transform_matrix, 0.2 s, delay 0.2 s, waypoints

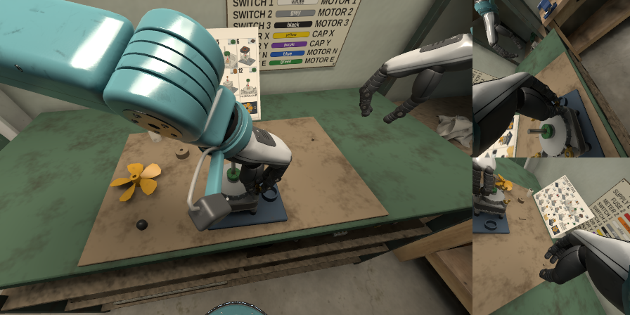R 499 -288 202, 0 0 -100, 70 71 0, 24, tips 15 28 125, 23 66 126, 6 67 126. L 368 -36 139, 6 9 -99, -42 90 5, 3, tips 16 -38 125, 25 -56 126, 6 -56 126. Base. Head 0 48. Camera 199 0 399, 67 0 -74, 0 -100 0
right matrix: -0.709 0.705 0.003 0.499 0.705 0.709 -0.002 -0.288 -0.003 0.001 -1.000 0.202; gripper: 0.024; thumb: 0.015 0.028 0.125; index: 0.023 0.066 0.126; middle: 0.006 0.067 0.126
left matrix: -0.904 -0.423 0.058 0.368 -0.418 0.904 0.085 -0.036 -0.088 0.053 -0.995 0.139; gripper: 0.003; thumb: 0.016 -0.038 0.125; index: 0.025 -0.056 0.126; middle: 0.006 -0.056 0.126
base: 0.000 0.000 0.000
head: 0.000 0.838

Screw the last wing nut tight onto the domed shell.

right matrix: -0.709 0.705 0.003 0.499 0.705 0.709 -0.002 -0.288 -0.003 0.000 -1.000 0.203; gripper: 0.023; thumb: 0.015 0.027 0.125
left matrix: -0.953 -0.296 0.068 0.368 -0.291 0.954 0.077 -0.036 -0.088 0.054 -0.995 0.139; gripper: 0.001; thumb: 0.017 -0.047 0.123; index: 0.023 -0.050 0.124; middle: 0.006 -0.052 0.124
head: 0.010 0.837
